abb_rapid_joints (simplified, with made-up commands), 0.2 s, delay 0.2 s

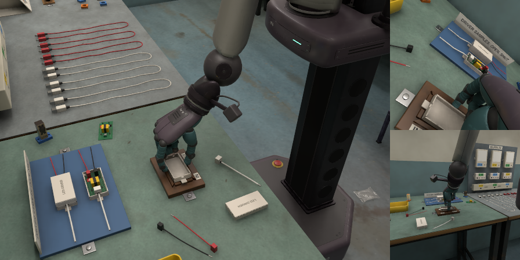R joints -28 51 0 108 53 -20 -29, 524 208 32, 0 0 -100, 100 2 0, 23, tips 15 20 125, 15 73 126, 6 44 66, -10 40 59, -22 40 53. Torso joints 730. Base. Camera 720 787 615, -30 -72 -63, -92 39 0
MoveAbsJ [-28.3,50.9,0.1,107.9,53.0,-20.3,-28.6], v10, fine, tool0;
g_MoveTo 23.0;
Set_thumb [15.4,20.4,124.8];
Set_index [15.2,73.0,126.0];
Set_middle [6.3,43.7,65.8];
Set_ring [-9.6,39.9,58.7];
Set_little [-21.7,40.2,53.3];
Set_torso [730.3];
Set_base [0.0,0.0,0.0];

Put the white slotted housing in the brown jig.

MoveAbsJ [-28.4,51.0,0.0,107.8,53.2,-20.1,-28.7], v10, fine, tool0;
g_MoveTo 31.4;
Set_thumb [15.3,15.3,124.8];
Set_index [15.2,79.6,125.4];
Set_middle [6.3,43.7,72.1];
Set_ring [-9.7,39.6,62.0];
Set_little [-21.6,40.0,55.4];
Set_base [-0.1,0.0,0.0];
